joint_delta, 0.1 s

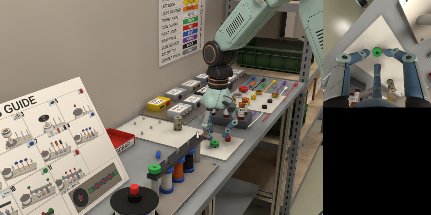R joints 21 11 116 6 43 -46, 369 -147 53, 0 0 -100, 93 36 0, 41, tips 0 -28 147, 25 14 147, -25 15 146. Torso joints 212. Base. Camera -57 858 543, 49 -80 -35, -85 -52 0

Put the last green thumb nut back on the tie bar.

R499519506502475498501i500500500m500500500 B500500500
